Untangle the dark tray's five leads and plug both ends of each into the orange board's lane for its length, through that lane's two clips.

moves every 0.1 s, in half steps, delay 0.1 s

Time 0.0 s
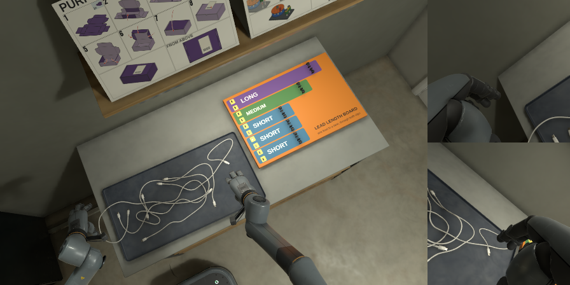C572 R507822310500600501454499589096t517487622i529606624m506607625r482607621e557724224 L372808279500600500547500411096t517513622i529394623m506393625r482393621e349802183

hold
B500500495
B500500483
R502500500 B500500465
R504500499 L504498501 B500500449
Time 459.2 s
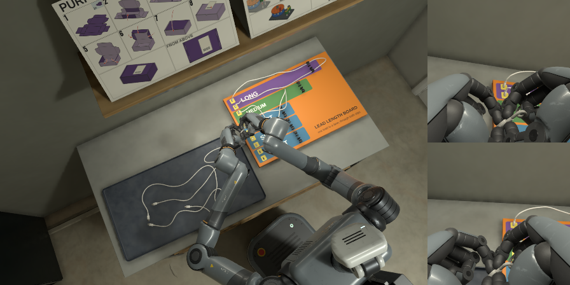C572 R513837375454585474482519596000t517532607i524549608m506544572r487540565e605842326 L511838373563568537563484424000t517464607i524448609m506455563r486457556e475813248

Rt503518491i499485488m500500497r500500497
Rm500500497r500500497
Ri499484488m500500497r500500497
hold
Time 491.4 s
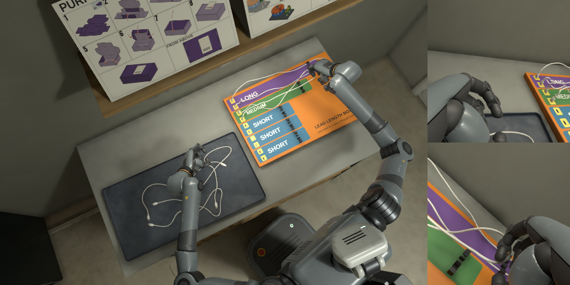C572 R597841438500600500447500585007t517530607i525563609m506544575r487540567e656813344 L474844350572564527548483414009t518472607i526436609m506456574r487460567e466805226

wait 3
Ri500500499
hold
hold
Rt500501500i500498500
Rt500504500i500496500
hold
Rt500504500i500495500
Ri500495500
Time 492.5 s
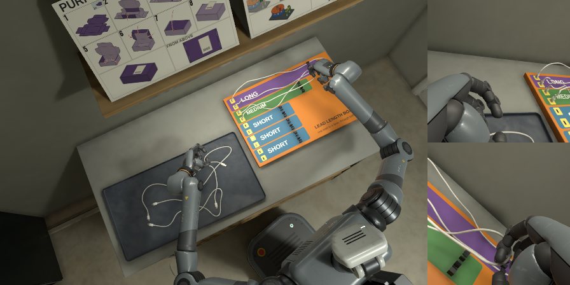C572 R597841438500600500447500585002t517533607i525559609m506544575r487540567e656813344 L474844350572564527548483414009t518472607i526436609m506456574r487460567e466805226

Rt500502500
Rt500502500i500495500
Rt500503500i500495500
Rt500504501i500495500
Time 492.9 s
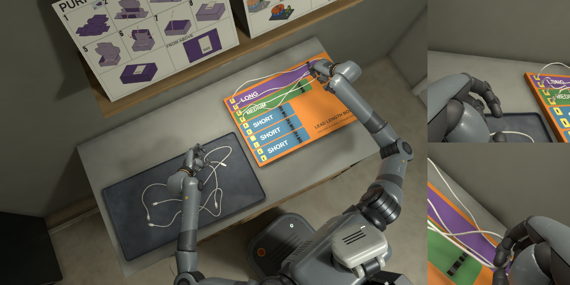C572 R597841438500600500447500585000t517536607i525555609m506544575r487540567e656813344 L474844350572564527548483414009t518472607i526436609m506456574r487460567e466805226

Rt500504500i500495499
Rt500504500i500495498
Rt500505499
Rt500501499i500498499
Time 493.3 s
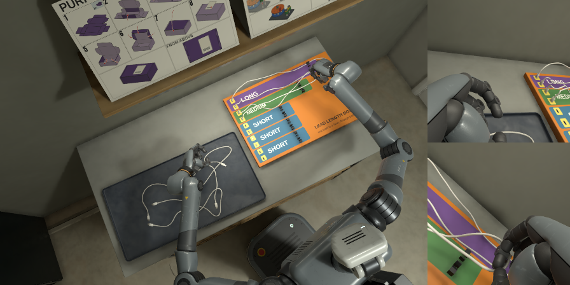C572 R597841438500600500447500585000t517539609i524551610m506544575r487540567e656813344 L474844350572564527548483414009t518472607i526436609m506456574r487460567e466805226

Rt500504498i499495497m500500499r500500499
Rt501507496i500493495m500500497r500500497
R500500500500502502500t501508495i499492494
R497518503498508501500m500500497r500500497
R494542509498516500500t501508496m500500497r500500497
R491558512500522498500m500500497r500500497
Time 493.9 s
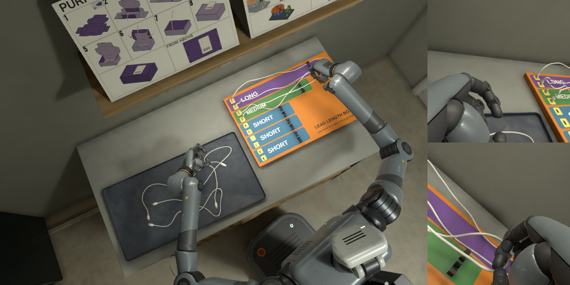C572 R596842438499600499450501586000t518538608i524551610m506544572r487540564e656814344 L474844350572564527548483414009t518472607i526436609m506456574r487460567e466805226

R490564514502524500500m500500497r500500497
R491560510500522500500m500500497r500500497
R492550508500518500500m500500497
R496540507502516500500m500500497r500501497
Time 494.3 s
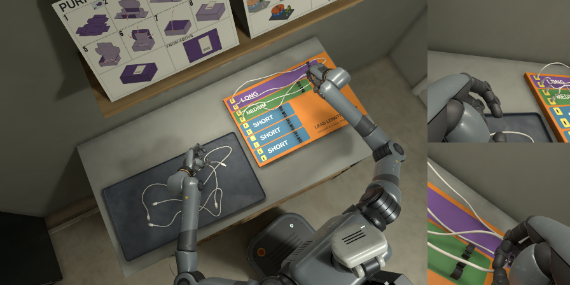C572 R595855441500600498465501594000t518538608i524551610m506544568r487540560e651819343 L474844350572564527548483414009t518472607i526436609m506456574r487460567e466805226

R497536505502512500500m500500497
R500524502500508500500m500500497
Rm500501498r500501499
R500500500r500502499
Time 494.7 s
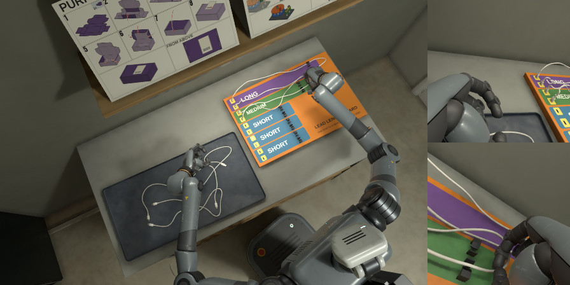C572 R594863442499600499474501596000t518538608i524551610m506544565r487541557e648823342 L474844350572564527548483414009t518472607i526436609m506456574r487460567e466805226

hold
R500500500500500498500
R500504502501500494500
R497510503503500488500
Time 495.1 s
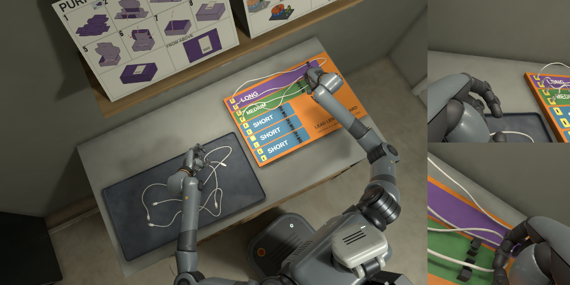C572 R594863442501600499474501597000t518538608i524551610m506545563r486543556e648823343 L474844350572564527548483414009t518472607i526436609m506456574r487460567e466805226

R495518503505500487500
R496524501505500489500
R498520501502500492500
R497510503
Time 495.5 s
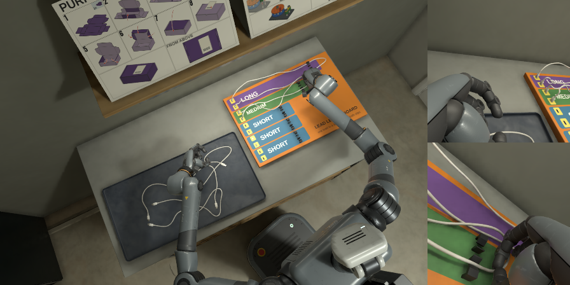C572 R593867443509600502474501597000t518538608i524551610m506545563r486543556e645823343 L474844350572564527548483414009t518472607i526436609m506456574r487460567e466805226

R500502500
R503502495
hold
hold
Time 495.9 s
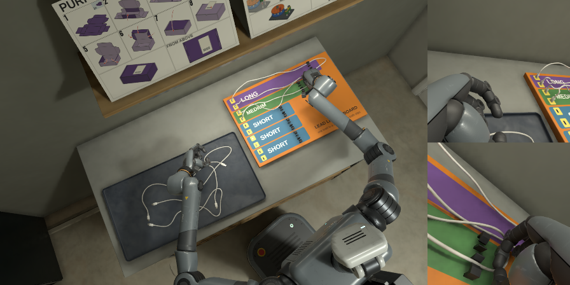C572 R593868443510599502474501597000t518539608i524551610m506545563r486543556e645823343 L474844350572564527548483414009t518472607i526436609m506456574r487460567e466805226

R502502492
R505502487
R506502485
R505502487
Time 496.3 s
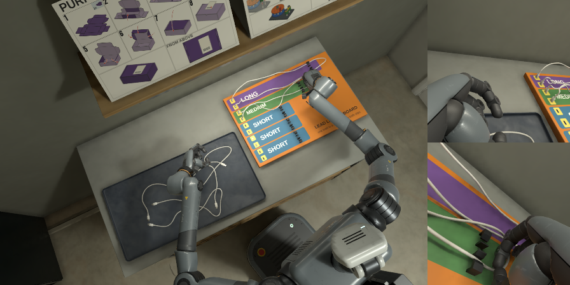C572 R594868441510599502474501597000t518539608i524551610m506545563r486543556e646824342 L474844350572564527548483414009t518472607i526436609m506456574r487460567e466805226

R504502493t501504497i500496496m500499502r500499502
R501500496t500502499i500500498m500498507r500499505
Rt500494499i501508499m500500508r500497508
Rt500487501i502515500m500501507r500499506
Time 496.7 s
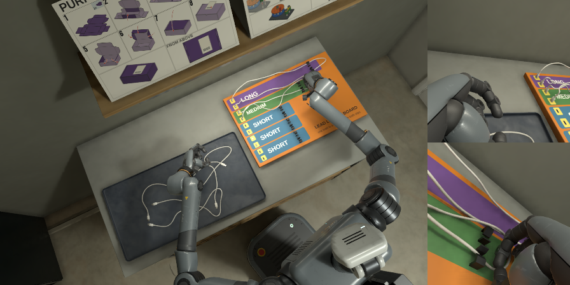C572 R594868439510599502474501597000t518539607i524552609m506543568r487542559e647824341 L474844350572564527548483414009t518472607i526436609m506456574r487460567e466805226

Rt500480500i502521500m500500506r500499505
Rt500485501r500500504
Ri501511500
Rt500497500i501506500
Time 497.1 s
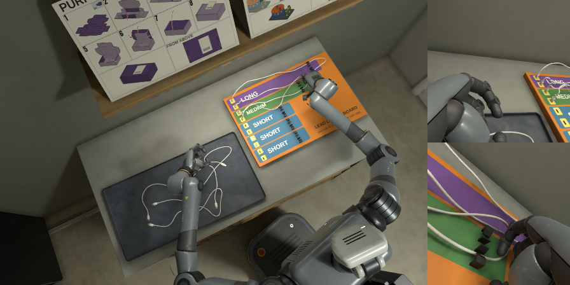C572 R594868439510599502474501597021t518521608i526572608m506544575r487541566e648824341 L474844350572564527548483414009t518472607i526436609m506456574r487460567e466805226

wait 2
Ri500500501
hold
Ri500499501
Ri500499500
Rt500496500i500503500
R497496503i501504500
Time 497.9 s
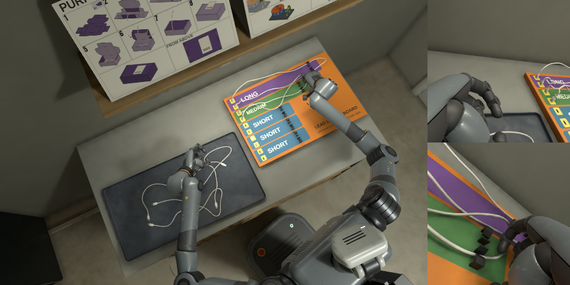C572 R594868440510599502474501597024t517519608i527575609m506543575r487541567e647824341 L474844350572564527548483414009t518472607i526436609m506456574r487460567e466805226

R492488508
R490476508i500503500
R493470504
R497466503
